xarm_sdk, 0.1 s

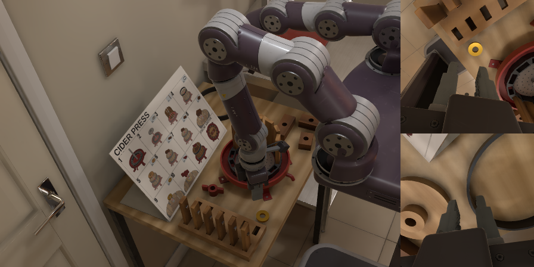R 568 -198 59, 0 1 -100, 91 -42 0, 25. L 281 189 183, 0 -1 -100, 70 -72 0, 28. Base. Camera -87 859 1219, 43 -55 -72, -85 -51 -12
right.set_servo_cartesian([568.4, -197.7, 58.5, -179.8, -0.5, 65.2])
right.set_gripper_position(230)
left.set_servo_cartesian([280.8, 189.0, 183.0, 179.7, 0.4, 44.3])
left.set_gripper_position(251)
base.move(0.0, 0.0, 0.0)

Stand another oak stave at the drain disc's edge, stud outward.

left.set_servo_cartesian([274.9, 234.9, 172.0, 180.0, 0.0, 68.2])
base.move(-0.1, 0.0, 0.0)
